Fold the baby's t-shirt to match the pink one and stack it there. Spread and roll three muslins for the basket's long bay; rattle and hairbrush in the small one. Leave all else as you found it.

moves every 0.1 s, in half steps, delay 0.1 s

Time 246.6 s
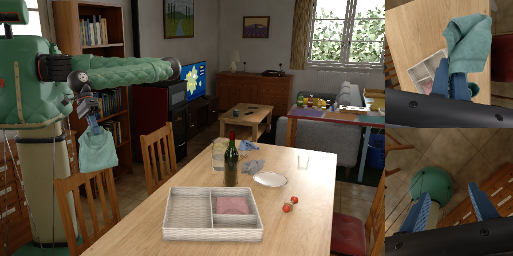C518 R260623533503600499414502449057e132565546 L417605535534587464439550562004e477555653

R572484501497482494500 L575500530500464500500
R579482503497480494503 L574500531500464500500
R588482503497480494500 L574500531500464497500
R589480501497480494504 L571500531500464497500
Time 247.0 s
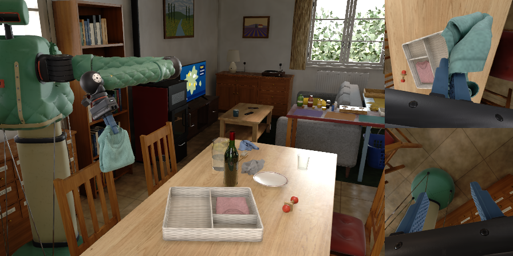C518 R274620533506600498421504439063e145564536 L432606540541587473426549546004e477555662

R589480501496478493500 L571498531500464500500
R588482503496478493503e585496458 L571498531500464500500
R592482504499478493500 L574498531499462499500
R588480503499478493503 L571500531499464499500
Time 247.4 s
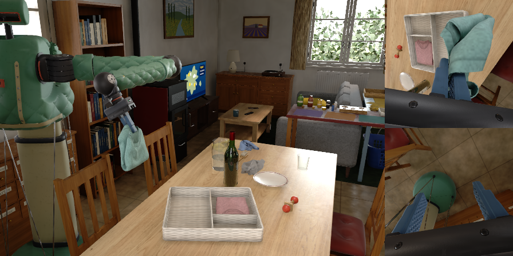C518 R297616533511599498433506426070e163564526 L450606547548587487416550523004e476554669

R591480503496478493500 L572500533500464500500
R591480503496478493504 L571500531501464499500
R591480503499478493500 L569500530501464499500
R591480503499478493503e588496477 L568498531500462500500e501516501
